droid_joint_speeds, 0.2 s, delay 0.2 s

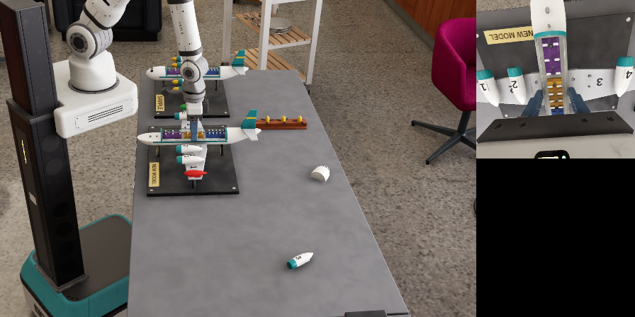R joints 63 32 136 1 12 -28, 224 -320 105, 0 0 -100, 59 81 0, 52. Torso joints 592. Base. Camera -777 -1566 1073, 58 60 -55, 74 -67 5

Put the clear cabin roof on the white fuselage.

[0.00, 0.00, 0.00, 0.00, 0.00, 0.00, 0.42, 0.000, 0.000, 0.000, 0.00]
